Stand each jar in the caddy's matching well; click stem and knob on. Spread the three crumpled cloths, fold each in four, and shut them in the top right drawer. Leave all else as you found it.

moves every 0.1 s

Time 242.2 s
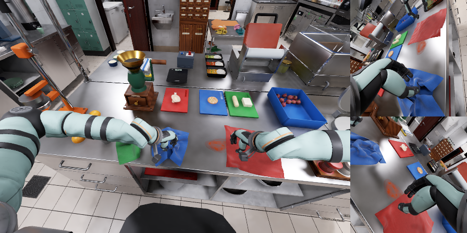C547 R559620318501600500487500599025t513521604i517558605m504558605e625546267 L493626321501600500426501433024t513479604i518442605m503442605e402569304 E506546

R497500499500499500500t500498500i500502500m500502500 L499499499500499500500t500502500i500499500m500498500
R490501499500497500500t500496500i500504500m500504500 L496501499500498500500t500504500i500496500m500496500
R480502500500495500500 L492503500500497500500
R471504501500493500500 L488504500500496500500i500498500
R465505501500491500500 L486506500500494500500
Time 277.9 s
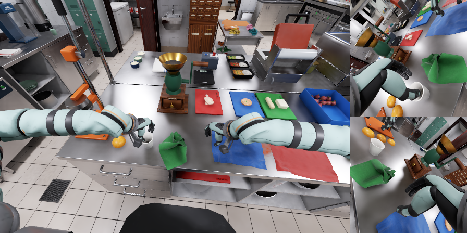C547 R536618325499600500455500590037t513514604i517564606m503564605e616563278 L470615329500600500452500412037t513486604i518436605m503436605e386561293 E506546

hold
hold
hold
hold
hold
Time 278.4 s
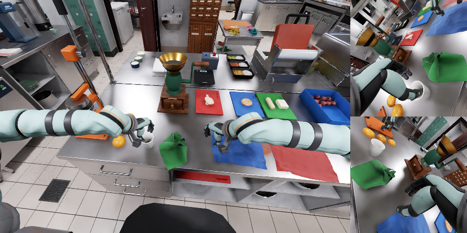C547 R536618325500600500455500589037t513514604i517564606m503564605e617563279 L470615329500600500452500412037t513486604i518436605m503436605e387561293 E506546

L504500501500501500500t500497500i500502500m500502500
L506503505500502500500t500496500
L509508511501504500500t500498500
L513512517501506499500t500496500i500503500m500502500
L518515521501508499500t500501500i500501500m500501500
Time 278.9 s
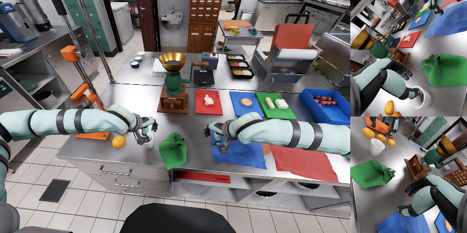C547 R536618325500600500455500589037t513514604i517564606m503564605e616564279 L473618333500600501448501414032t513483604i518438605m504438605e389565296 E506546

L520517523502509499500t500501500
L521518524502509499500t500501500i500499500
L521519524502509499500
L519522521502508499500
L515527517501506499500
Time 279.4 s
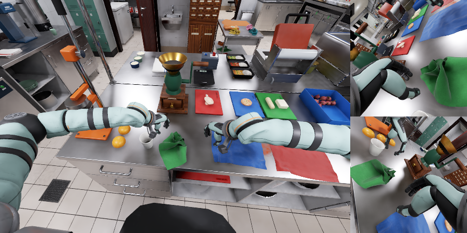C547 R536618325500600500455500589037t513514604i517564606m503564605e616563278 L485630347502600502434503425032t513483604i518438605m504439605e400573302 E506546

L510532510501504499500
L505534504
L502532501
L501528499
L500520499
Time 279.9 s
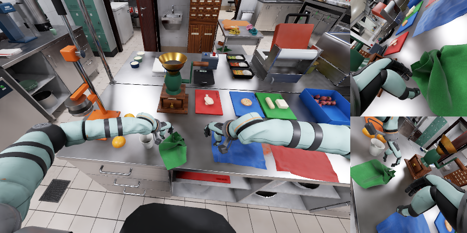C547 R536618325500600500455500589037t513514604i517564606m503564605e616563278 L488647350503600503431504428032t513483604i518438605m504439605e407583301 E506546

L500511499
L500504499
L500500499
hold
hold
L499499499
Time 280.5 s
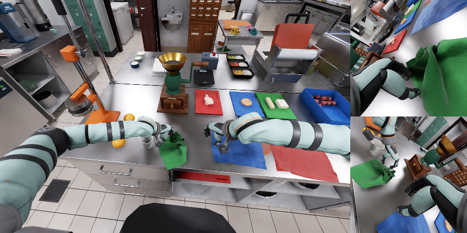C547 R536618325500600500455500589037t513514604i517564606m503564605e616563278 L488652350503600503431504428032t513483604i518438605m504439605e408586301 E506546

L498500499
L498501499
L499502499
L500502499
L500502499
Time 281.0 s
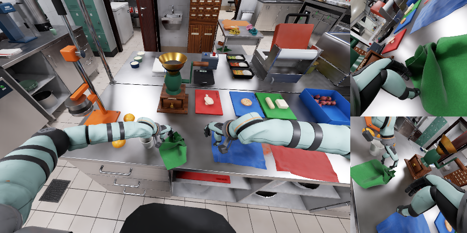C547 R536618325500600500455500589037t513514604i517564606m503564605e616563278 L488653350503600503431504428032t513483604i518438605m504439605e408586300 E506546

L500502499
L500502499
L500502499
L500502499
L499502499
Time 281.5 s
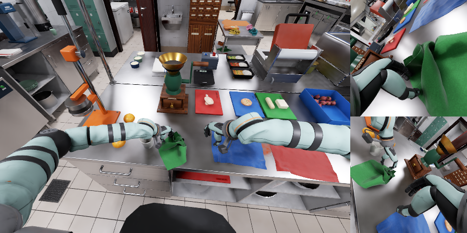C547 R536618325500600500455500589037t513514604i517564606m503564605e616563279 L488655350503600503431504428032t512483604i518438605m504439605e408587300 E506546

L499503499
L500498499
hold
hold
L499499499
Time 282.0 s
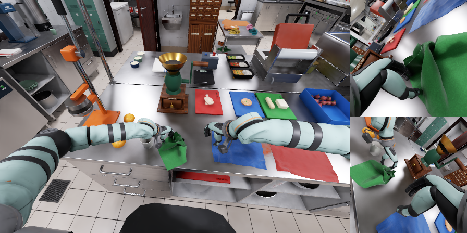C548 R536618325500600500455500589037t513514604i517564606m503564605e616563278 L488655350503600503431504428032t513483604i518438605m504439605e408587300 E506546

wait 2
Lt500501500
L500500499
L500501499
hold
L499502499
Lt500501501
hold
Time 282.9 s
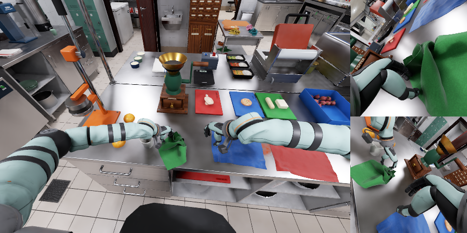C547 R536618325500600500455500589037t513514604i517564606m503564605e616564279 L488655350503600503431504428031t512483604i518438605m504439605e408587300 E506546

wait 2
Lt501499500i500501500m500501500
L499502500501501500500t500495500i500504500m500505500
hold
L499501499500500500500t500495500i500504500m500505500
Lt500495500i500504500m500505500
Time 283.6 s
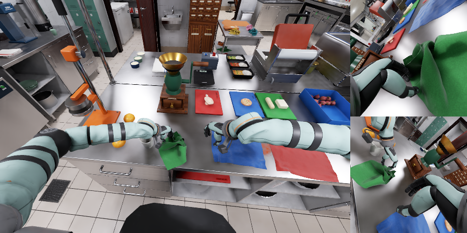C547 R536618325500600500455500589037t513514604i517564606m503564605e616564279 L488655350503600503431504428023t512479605i518442605m504444605e409587301 E506546

L500502499t500495500i500504500m500505500
Li500504500m500505500
Lt500495500i500505500m500506500
Lt501496500i500505500m500506500
Lt501495500i500505500m500506500
